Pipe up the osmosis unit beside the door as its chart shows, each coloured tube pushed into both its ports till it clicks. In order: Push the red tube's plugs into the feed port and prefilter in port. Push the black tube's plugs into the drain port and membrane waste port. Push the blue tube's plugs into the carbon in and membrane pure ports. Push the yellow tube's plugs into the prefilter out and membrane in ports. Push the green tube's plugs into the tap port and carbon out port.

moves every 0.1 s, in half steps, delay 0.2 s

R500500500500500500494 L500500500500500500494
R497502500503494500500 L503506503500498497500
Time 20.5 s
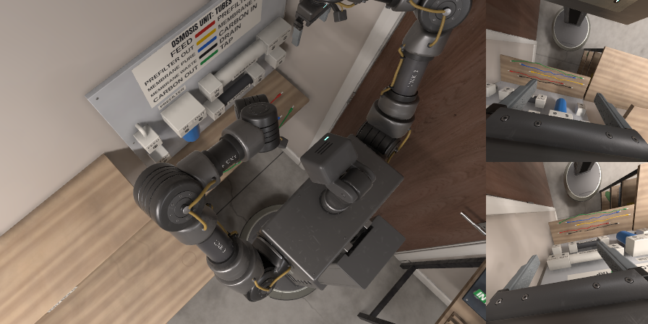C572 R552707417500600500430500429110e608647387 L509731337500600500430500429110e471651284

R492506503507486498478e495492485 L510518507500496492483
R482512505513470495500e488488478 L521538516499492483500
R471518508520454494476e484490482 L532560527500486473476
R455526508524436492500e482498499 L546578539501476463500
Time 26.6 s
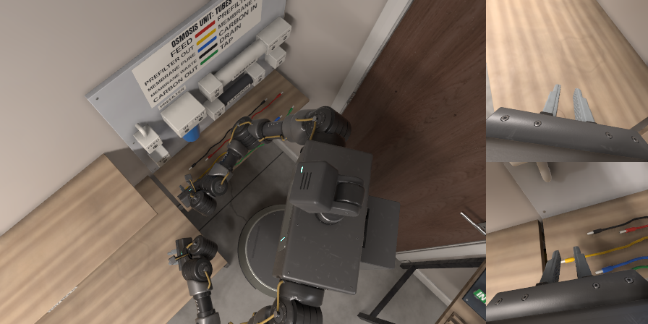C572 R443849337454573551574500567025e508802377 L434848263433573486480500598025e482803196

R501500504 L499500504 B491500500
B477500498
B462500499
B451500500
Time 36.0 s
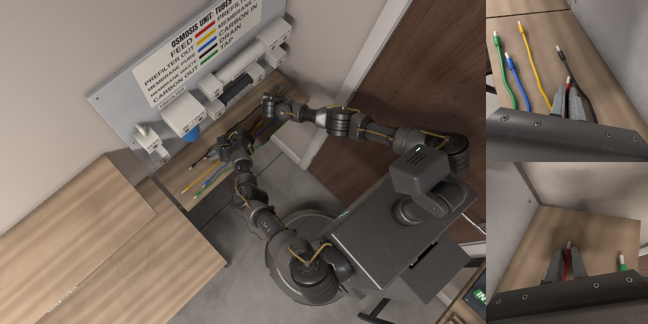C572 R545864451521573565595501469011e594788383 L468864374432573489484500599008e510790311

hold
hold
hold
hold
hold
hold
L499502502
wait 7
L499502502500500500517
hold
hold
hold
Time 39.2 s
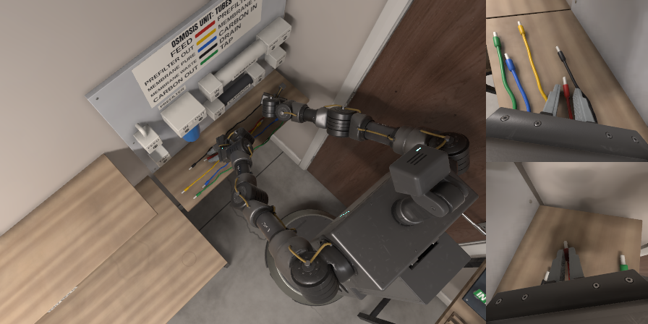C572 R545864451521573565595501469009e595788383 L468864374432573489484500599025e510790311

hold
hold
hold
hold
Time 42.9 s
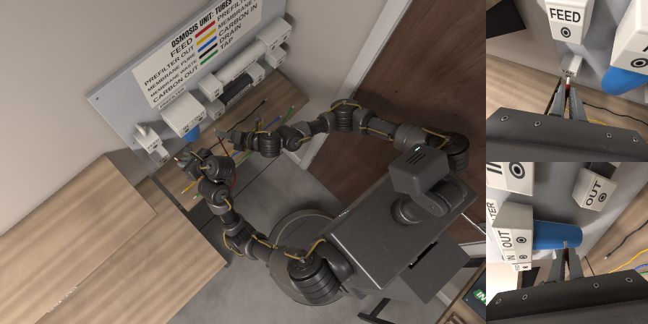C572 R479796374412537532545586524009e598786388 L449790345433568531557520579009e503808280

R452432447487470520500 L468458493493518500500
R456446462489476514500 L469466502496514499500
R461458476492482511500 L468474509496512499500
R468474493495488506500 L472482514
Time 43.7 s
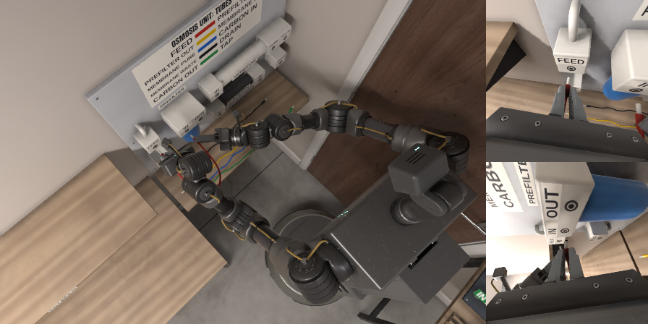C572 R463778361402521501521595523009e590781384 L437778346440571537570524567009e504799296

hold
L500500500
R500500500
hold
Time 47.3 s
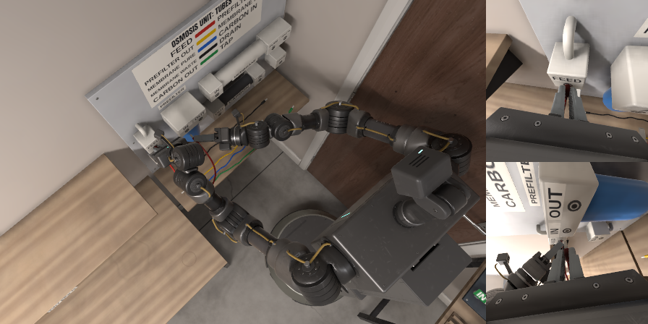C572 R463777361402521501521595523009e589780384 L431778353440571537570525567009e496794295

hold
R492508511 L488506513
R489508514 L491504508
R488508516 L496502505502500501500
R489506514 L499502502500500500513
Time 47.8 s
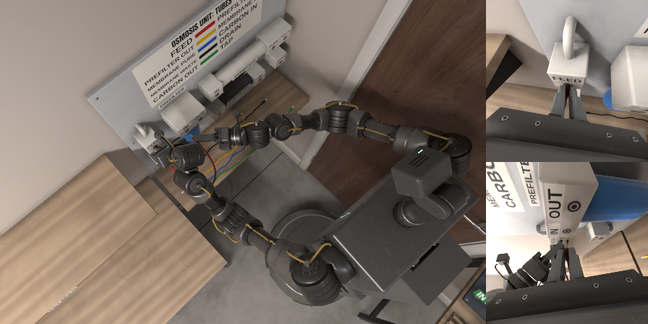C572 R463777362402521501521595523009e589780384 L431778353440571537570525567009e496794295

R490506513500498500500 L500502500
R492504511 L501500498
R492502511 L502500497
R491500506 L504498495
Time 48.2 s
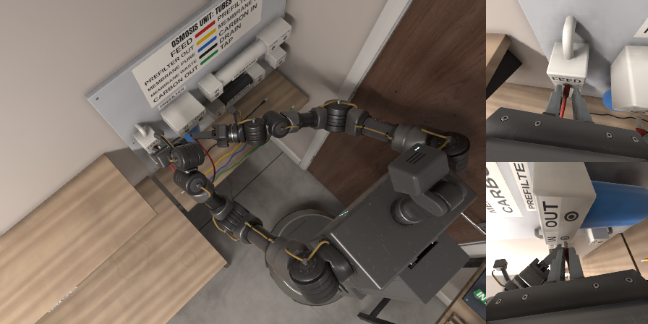C572 R461778365402521501521595523009e589780385 L431778353440571537570525567022e497795296

R491500506
R491500508498502499500
R492502511 L500502503
R492502511 L498502503
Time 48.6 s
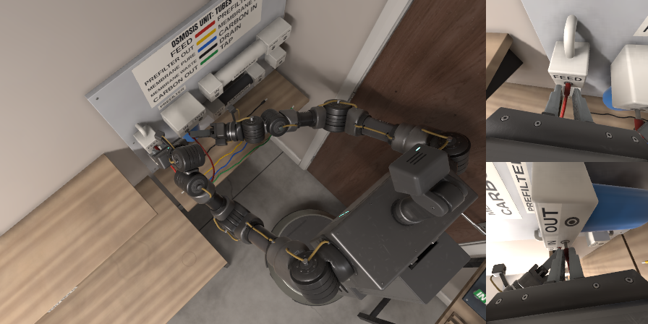C572 R459778366402521501520595523009e588779384 L432778352440571537570525567022e498795296

R493502510498502499500
R493502510
hold
hold
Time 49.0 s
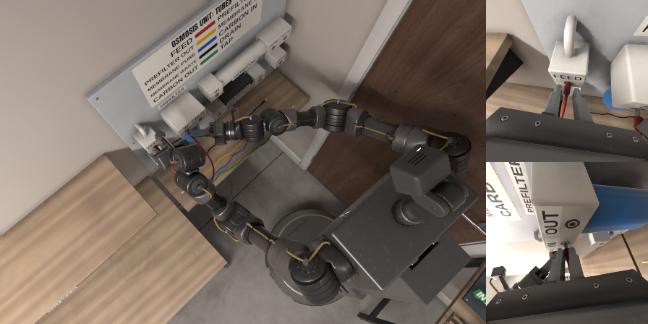C572 R459778366402522500521595522009e587778384 L432778352440571537570525567022e498795295

hold
hold
L496504505
L495504506
L495504504
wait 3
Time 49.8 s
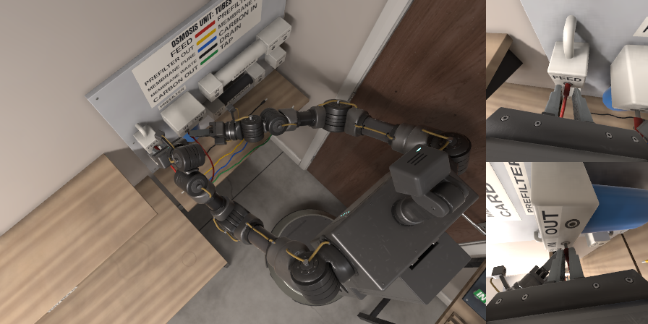C572 R459778366402522500521595522009e587778384 L432778352440571537570525567022e497795295

R490502513
R486504522
R483506530500504500500
R482506531500508500500
R483506532 L496504505
R481508538500510500500
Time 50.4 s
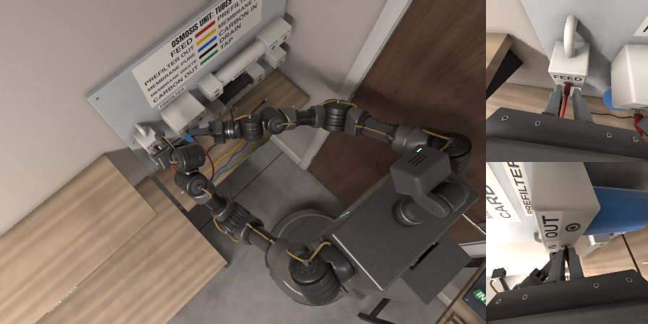C572 R458778367402522500521595522009e586777384 L432778352440570537570525567022e497795295

R480508540
hold
hold
hold
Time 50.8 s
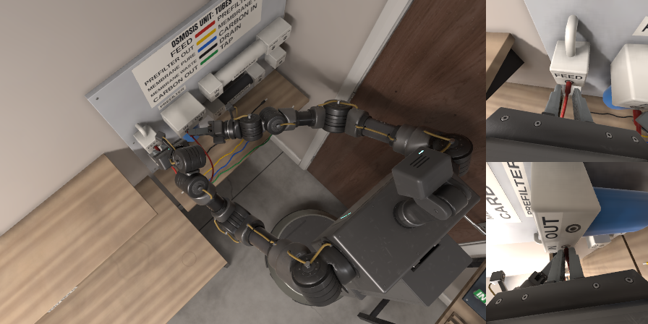C572 R458778368402522500521595522009e586777384 L432777351440570538570525567022e497795295

R481508538
R480508540
hold
hold
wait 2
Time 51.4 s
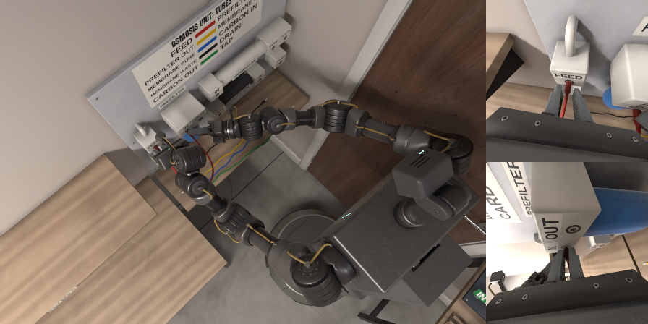C572 R458778368402522500521595522009e586777384 L432777351440570538570525567022e497795295

R481510543
R481510546
R480512547
hold
R481512548
R484514545500512497500
R484514545
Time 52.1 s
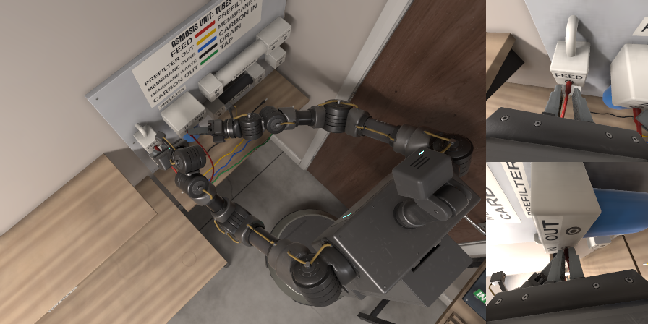C572 R457778368402521499520595522009e586777384 L432777351440570538570524567022e497795295

hold
R484514545
R481514546
hold
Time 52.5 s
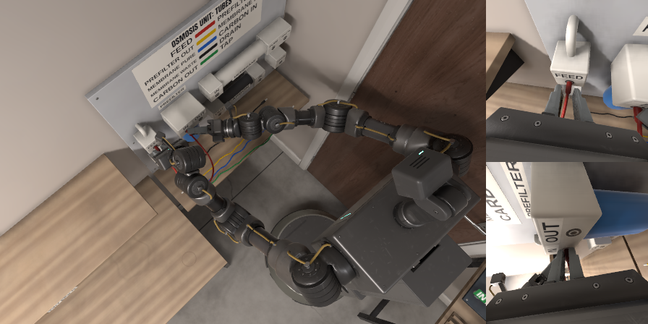C572 R457778369402521500521595522009e586776384 L432777351440570538570524567022e497795295

hold
hold
R487510530500508500500
R492506517500506500500
R498502506500502500500
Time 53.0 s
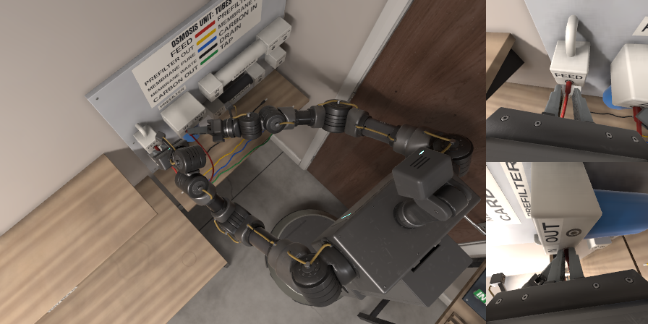C572 R457778369402522500521595522009e586776384 L432777351440570538570524567022e497795295

R502500497500500500513
R502500497
R502500497
R502498494 L501498496
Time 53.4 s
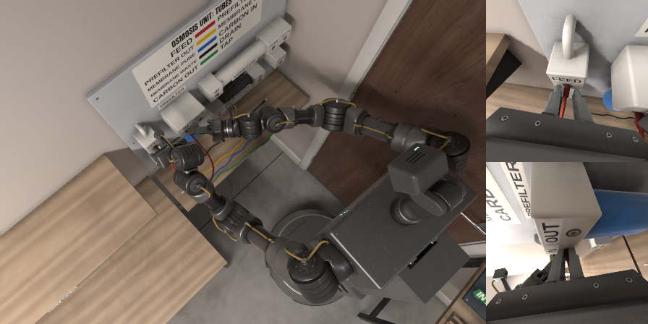C572 R457778369402521500521595522009e586777384 L431778353440571537570525567022e497795295

R501498496500500500504 L500498497500500500504
R507498498 L501496498
R516498502 L503492500
R532494504 L509484502
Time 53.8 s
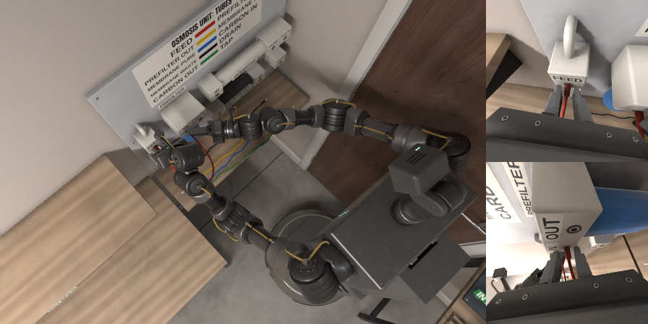C572 R457778368402521500521595522026e586777384 L431778352440571537570525567022e497795295

R545494503500502500497 L512478497501498498500
R552498501501504498500 L514478485504492498500
R552508501504506495500 L514482471508486496493
R543522502505508494496 L513492455513480492500
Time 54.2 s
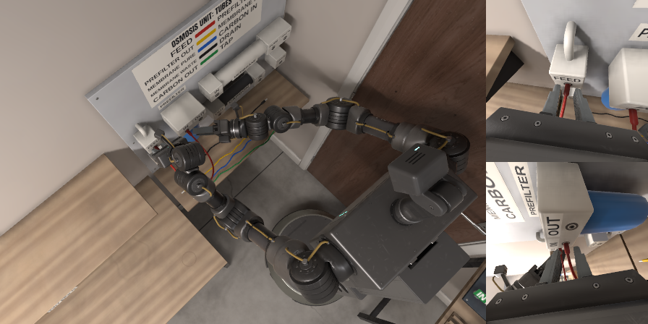C572 R464777368402522501521595522025e590779387 L433775352440571537570524568026e498794297

R535534503506512492491 L513500442517474490488
R528542506507516490500 L512508434520470490500
R526546505508516489496 L511514428520468490496
R525546506507516488500 L511514428522468491500
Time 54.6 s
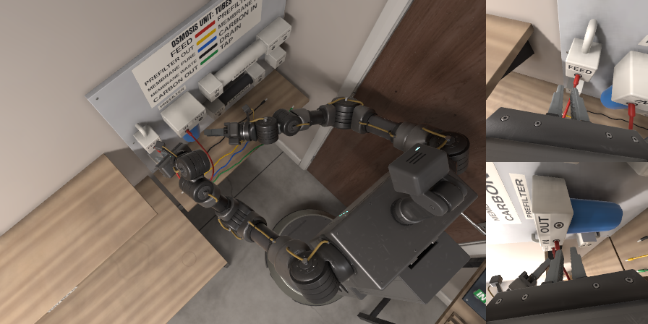C572 R472782369404526508527593524014e597783389 L435774342438571535560513579014e501797297

R525548506507518488497 L512514427523466492497
R525548506507518488500 L512512427524468495500
R525548506507518488495 L512514427524468495495
R528548509507518488500 L512524430522470494500
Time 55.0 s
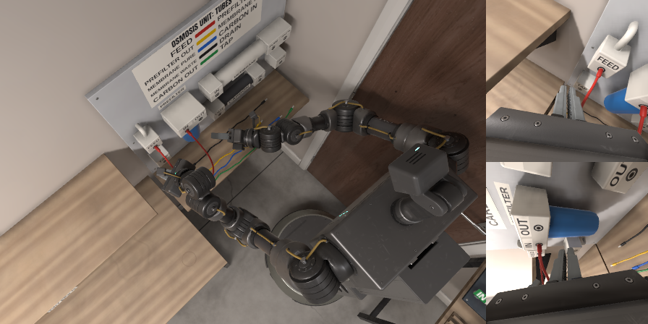C572 R478792370408533521538589524004e599787388 L438776328435569532541496591004e505803291

R532554514505518486500 L515536436520472493500
R539560521505520484500 L516554442517474490500
R544564528504522481500 L518568449515478486500
R551568533503524480500 L519586454513480482500
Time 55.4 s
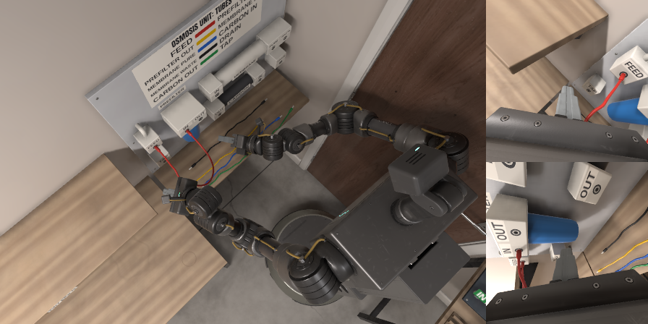C572 R483802372415540533549584522000e600789387 L440782314432567529521480596000e511810283

R555572536501524478500 L521598458513482480500
R557574537499524477500 L522602464513484480500
R556574539499524477500 L523602472514484481500
R552572541498524479500 L523598489516484482500
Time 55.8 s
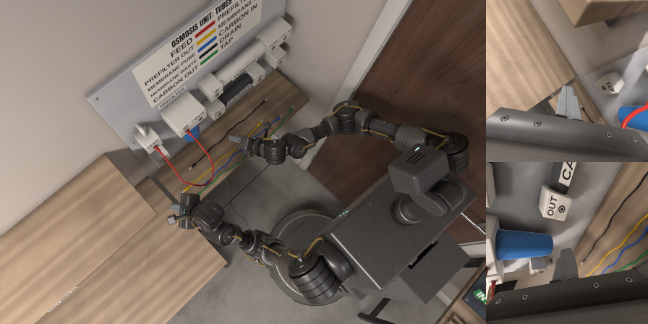C572 R494816379427551546563576515000e602790388 L444799305437573527505470595000e522818274

R547568540497522478500 L521594508516484485500
R542562541495520479500 L519588534517486488500
R537560540495518479500 L518584553517486490500
R535558541494516478500 L518582566520488490500
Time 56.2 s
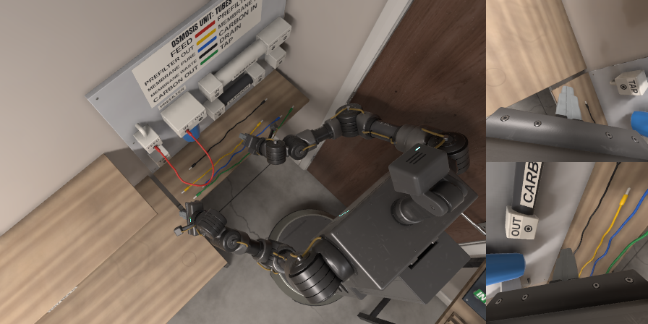C572 R504830387444562555575566503000e605794387 L448819305442577528491459591000e535823266

R533558539494516478500 L521584573522488491500
R535556541493516480500 L522584574522488491500
R535556541491514481500 L523586569519486491500
R531550535492512484500 L521574563518488493500
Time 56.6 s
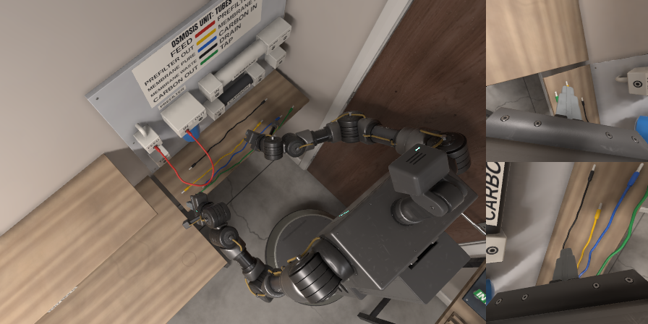C572 R511842395460571558584554491000e608799382 L452835318444576533480449583000e525822242

R527542530494510485500 L518560553515490496500e464486505
R519528521496508489500 L513540540511494498500
R512518514498506493500 L508526526508496499500
hold
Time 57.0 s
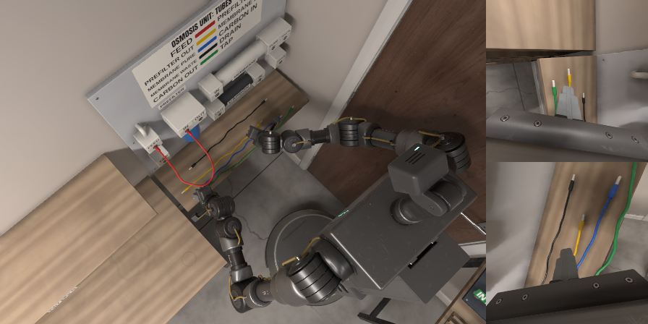C572 R517851402473578557588544482000e609802378 L456850329445575537471441575000e508815234

R502502501
L500500500500500500500
hold
hold
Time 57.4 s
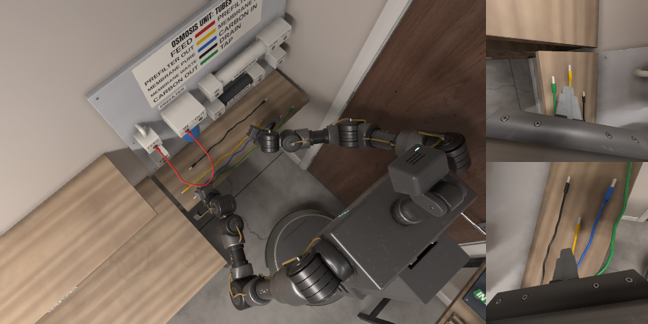C572 R518853403476578557589542480000e608802377 L456852331444574538469439573000e508815236

B504500496
B517500485
B531499472
R497506510 L496506512 B538499465
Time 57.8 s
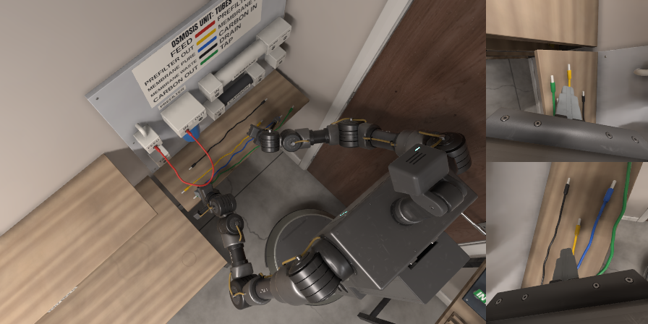C572 R518852404476578558588542479000e608802378 L456852333445574539470439573000e508815236

B536499469
B523500480
R503494490500500500500 L505492489
hold
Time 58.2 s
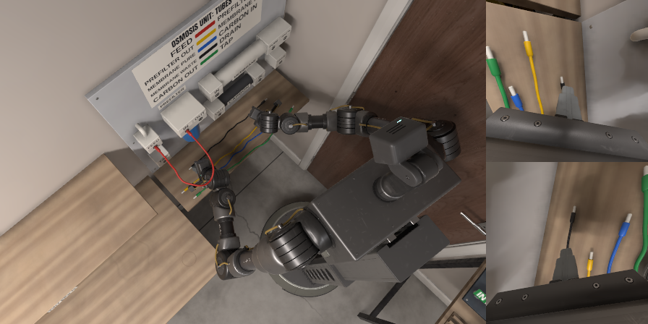C572 R521854427482579559586541471000e609802390 L452853362449574543477440576000e496815258

hold
hold
hold
L493510517
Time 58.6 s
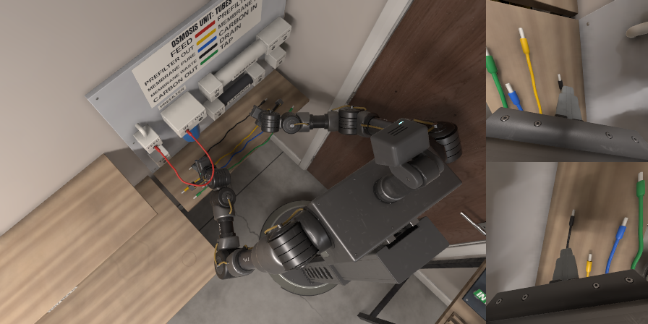C572 R522852424482578560586542471000e609803391 L454851359448573544477439576000e494815260

hold
hold
hold
hold
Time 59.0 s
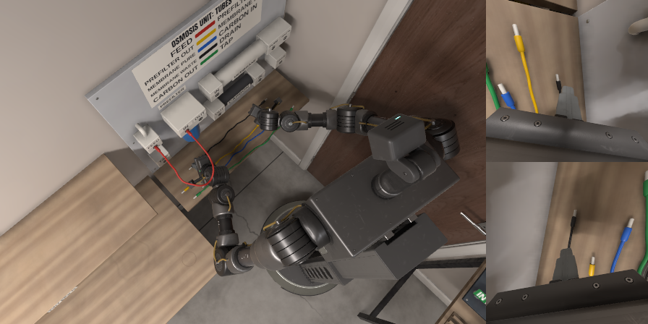C572 R521854427483579559586541470000e609802391 L452853362449574543477439576000e494815260

hold
R496508511 L506510517
R493512517500502500500 L515514530
R490518524500504500500 L528522547500498500500
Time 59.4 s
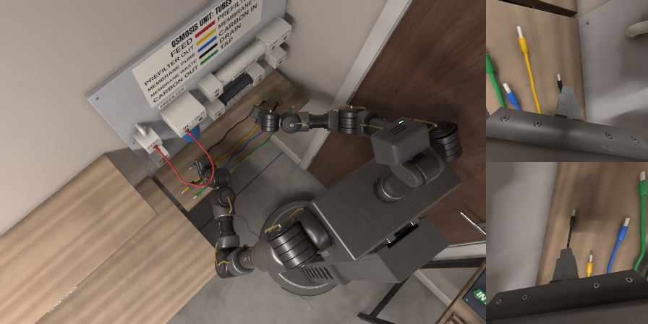C572 R522853426482579559586542470000e609802391 L453852361449574544477439576000e494815260

R487526534500506500500 L533530559500496500500
R487534539 L519538558
R488538537 L500540547
R490534529 L490536529
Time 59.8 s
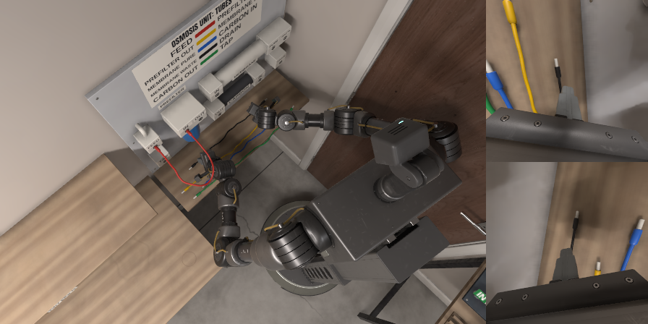C572 R519857431484579560585541468000e605801390 L458857371448574543476439576000e493815269

R493526519500500500500 L488524516
R499514509 L492514505
R503506502
R511504493 L507506492
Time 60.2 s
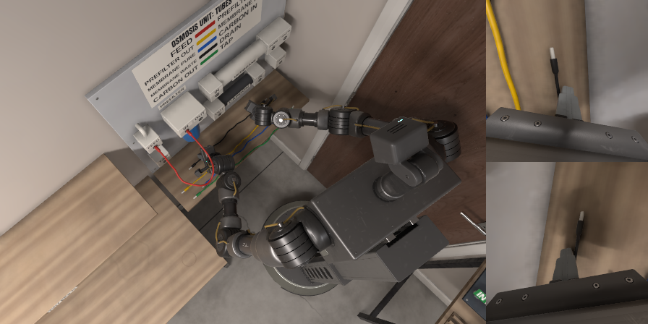C572 R518864437485579560585541468000e599799388 L456863376448574543476439576000e495816276

R516504484 L515506483498500499500
R526504476 L522506474
R530502469 L527504470
R529496471 L526498471
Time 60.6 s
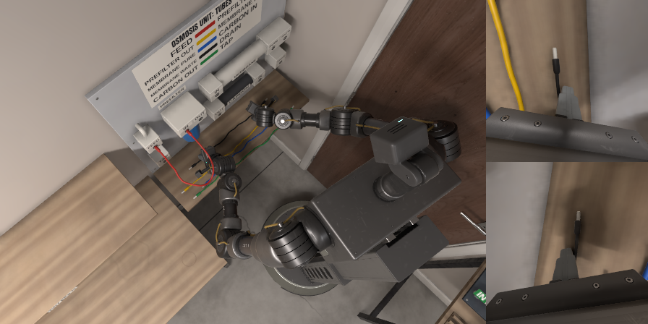C572 R519864435484579560585542468000e601800388 L458863375448574543476439575000e495816276

R523488476 L521490475
R516476489499500497500 L511476486495500501500
R509468496501500494510 L504468493491500504510
R510472499503498488508 L500470496483498506507
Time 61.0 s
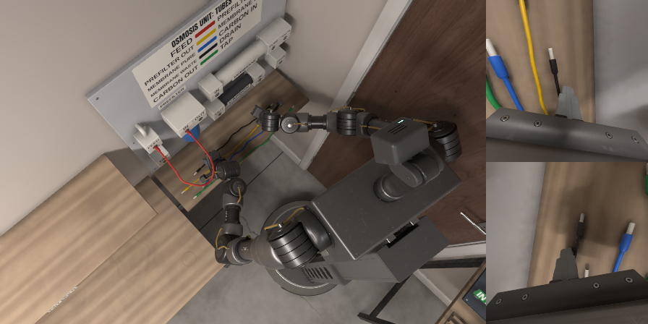C572 R525862430484579560585541468000e609803390 L462862370448574542476440576000e494816271

R514482499504496481511 L501482491473496507510
R519490499504494477500 L499490490466496510500
R520494498503494476509 L500494488463494511509
R521498496504494474500 L501494487462494510500
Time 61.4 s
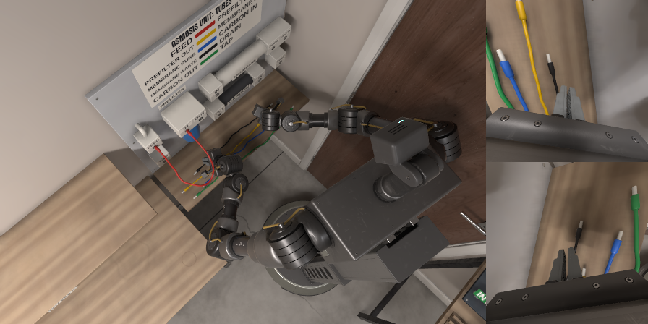C572 R527857429491579561589534470006e609802391 L463857368444577531477450583009e487812275

R521498496505494475505 L500494484461492507505
R520496498505496475500 L502494485461492507500
R522496499505496475505 L503494488461490507503
R520496498505496475500 L503494488462490505500
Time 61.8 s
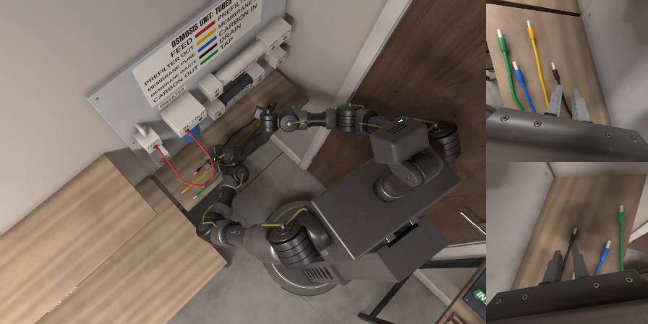C572 R531857429501577563595519475020e607801392 L463856366438578508476471593018e480804287

R518498497504496477500 L503496488463490504500
R515498497503498483500 L503496490471492502500
R513498498503500488500 L501496494481494501500
L500498496490496501500
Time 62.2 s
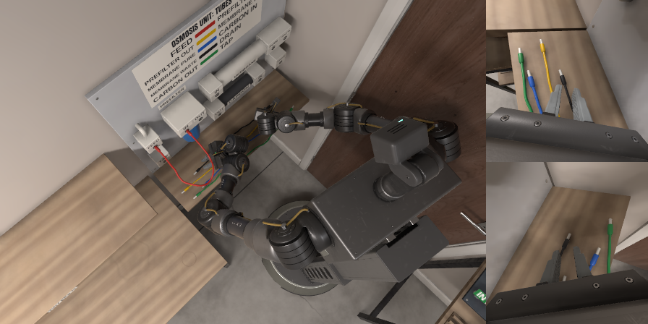C572 R535856428512574566597504478025e605799392 L463855363435575484470495595021e481802298

L501498498497498501503
hold
L500500500
hold
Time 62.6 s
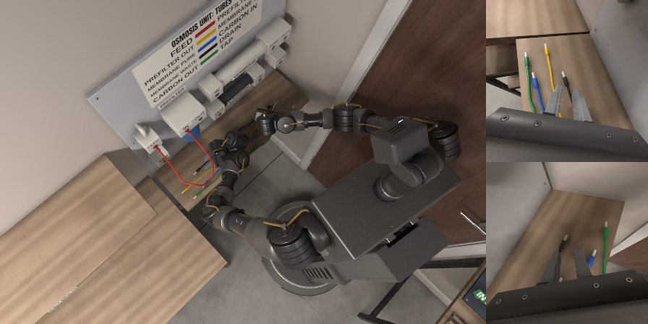C572 R536856428515573567598500478025e604799392 L463855363435573478468500595023e482802302

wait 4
L502498497
hold
hold
hold
R498502508500502500500 L496508500
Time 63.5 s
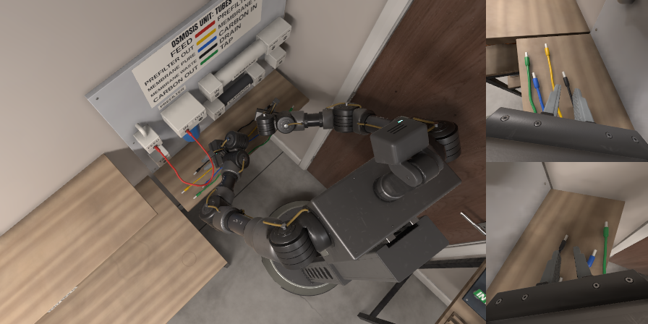C572 R536856428515573566597500478025e604799392 L463855362435573478468500595024e482802301

R495508516500504500500 L488516500
R492514525500506500500 L482526499
R491520527500506500500 L476534497
R496524526500506500500 L475536495
